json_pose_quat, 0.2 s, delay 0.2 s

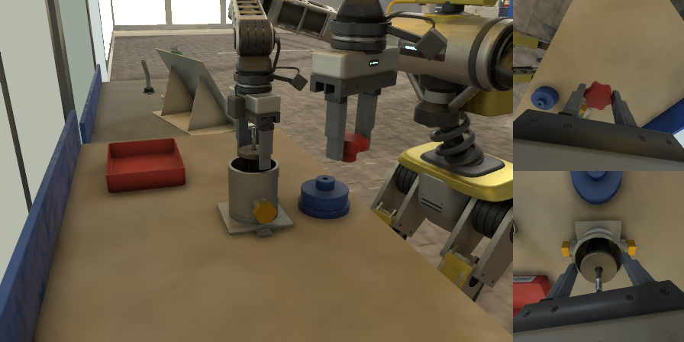R 449 -52 129, 0 0 -100, 0 100 0, 79. L 449 214 231, 0 0 -100, 97 23 0, 45. Base. Camera 806 635 417, -43 -82 -38, -88 47 1
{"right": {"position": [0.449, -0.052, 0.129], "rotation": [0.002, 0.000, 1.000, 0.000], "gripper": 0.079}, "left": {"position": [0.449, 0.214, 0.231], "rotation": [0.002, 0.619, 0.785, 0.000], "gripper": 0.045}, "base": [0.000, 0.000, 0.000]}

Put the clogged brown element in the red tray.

{"right": {"rotation": [0.002, 0.000, 1.000, 0.001], "gripper": 0.045}, "left": {"gripper": 0.035}}
